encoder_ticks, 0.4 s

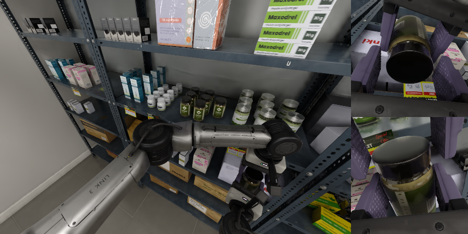R joints 68 25 -92 113 -23 -94 -87, 574 -56 1191, 100 -9 0, -9 -100 0, 58. L joints 95 3 -88 68 94 -94 -112, 581 -56 1236, 0 -1 -100, -5 100 -1, 70. Torso joints 494. Base. Head 32 37. Camera 234 46 1658, 68 42 -60, 53 -85 0
2822,2331,998,3332,1791,975,1053,58,3128,2087,1047,2823,3114,983,769,70,494,0,0,2048,2410,2468

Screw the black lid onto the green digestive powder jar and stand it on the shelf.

2822,2330,998,3331,1791,974,1053,44,3171,2082,1074,2808,3140,939,761,70,494,0,0,2048,2410,2468
